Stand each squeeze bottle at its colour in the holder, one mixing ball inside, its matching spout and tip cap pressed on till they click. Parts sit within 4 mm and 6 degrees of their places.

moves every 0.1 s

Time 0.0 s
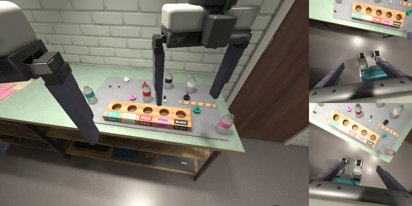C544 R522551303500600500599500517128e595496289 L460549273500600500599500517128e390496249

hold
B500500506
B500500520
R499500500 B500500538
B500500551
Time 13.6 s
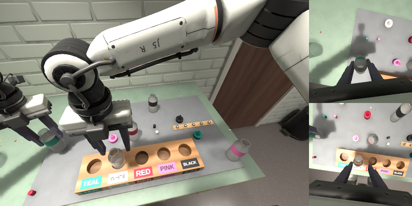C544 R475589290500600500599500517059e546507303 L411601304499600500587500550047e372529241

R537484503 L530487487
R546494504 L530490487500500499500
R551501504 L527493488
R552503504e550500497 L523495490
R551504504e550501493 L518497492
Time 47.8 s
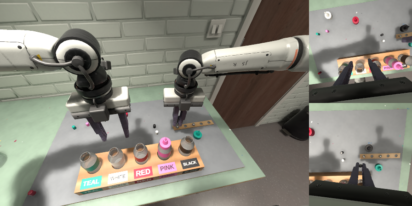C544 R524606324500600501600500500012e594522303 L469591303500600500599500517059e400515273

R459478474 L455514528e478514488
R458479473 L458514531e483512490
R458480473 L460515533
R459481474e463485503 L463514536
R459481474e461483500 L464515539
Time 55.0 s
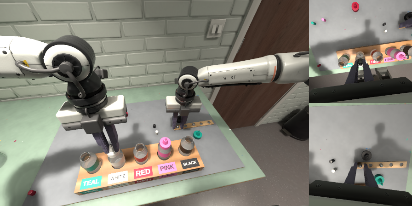C544 R530622332500600500600500500025e595531304 L471591290501600493599500517017e399514272

L500506500507500501500
L500505500
L500503500
L500502500
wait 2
R500500500500500500475 L500502500500500500510
L500502500500500500505
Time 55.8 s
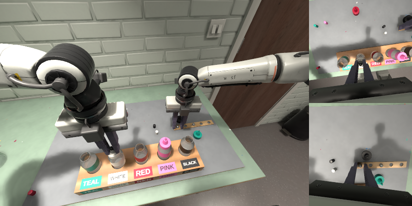C544 R530622332500600500600500500025e595531304 L471592290500600500599500517017e399514271

hold
hold
hold
hold
L499506500
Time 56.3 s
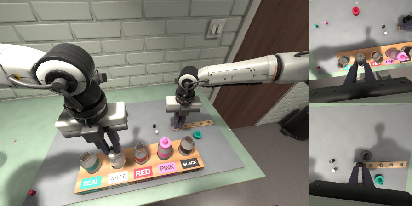C544 R530622332500600500600500500012e595531304 L471592290500600500599500517022e399514271

L498514499
L498518499
L497520498
L498516499
L499507499
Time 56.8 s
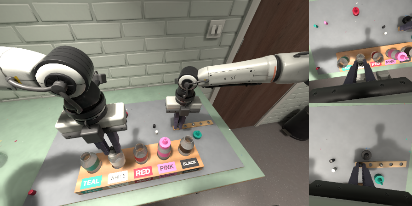C544 R530622333500600500600500500012e595531304 L470593291500600501599499517022e398514272

L500503499
L500502500
hold
hold
R497492499500501500500 L500495500
R493483496499503500500 L499487500
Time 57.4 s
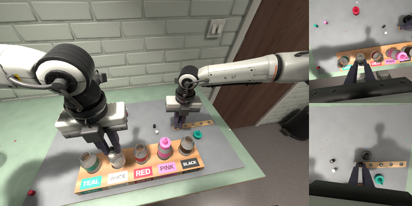C544 R530620332500600500600500499012e595530304 L471592290500600500599500517022e399514271

R482474489498507500500 L496475501e498487492
R471468483497511500500 L492470501e495485488
R464468478496513500500e475481506 L484477502
R461472476496515500500e473481505 L475489504
R458474475496516501500 L466503508
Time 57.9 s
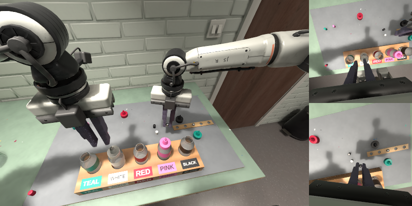C544 R516606324499600496598500482012e585521306 L465581291500600500599500517022e393510264

R457476475496516502500 L461515511
R457477475496516502500 L460522515
R456478474496517502500 L461524518
R456478475496517502500e469486499 L464525521
R456478475496516503500e470486497 L466525524
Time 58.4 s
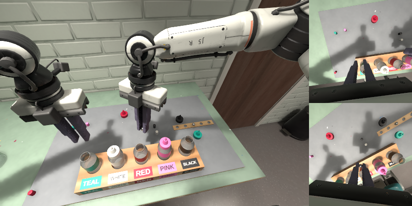C544 R492593310495599489588499452012e568514307 L444590299501600499599499517022e382521256

R456478475496516503500e470488496 L469525528
R456480475496517503500e470490495 L472525531
R454482474497517504500e469489493 L475525534
R454487474497517504500e469490491 L478524536
R455495475497517504500 L482524538
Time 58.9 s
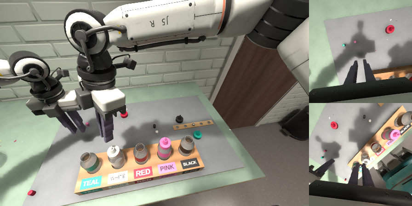C544 R465581294485598486566500425012e550508304 L427605318501600499599500517022e382528259

R459505478498516504500 L486523539
R470518484499512503500 L490519536e516506520
R481526490499507502500 L493515530e515504517
R491524495499503502500 L496510521e511507513
R497516498 L499507513e507506508
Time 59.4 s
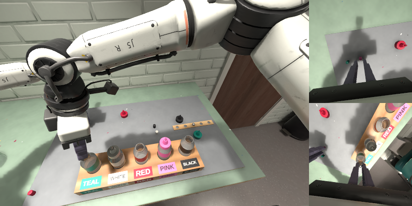C544 R450590287478597487550500413012e538510302 L422615335500600499599500517022e390533269

R500508500 L500503506
hold
L500500500
hold
hold
R500500500500500500513 L501506500
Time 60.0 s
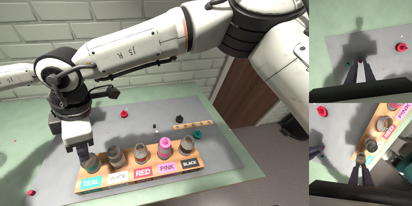C544 R450592287477597487550500413012e538511302 L422616336500600500599500517022e390533270

L501512500
L500514500
L500511500
L500506500
L500502500
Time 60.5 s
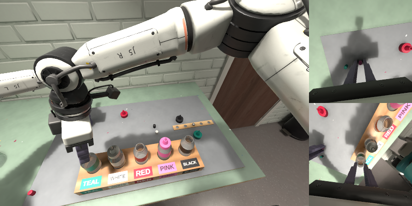C544 R450592287477597487550500413025e538511302 L422621336500600500599500517022e391536270

hold
hold
hold
hold
L500500500500500500478
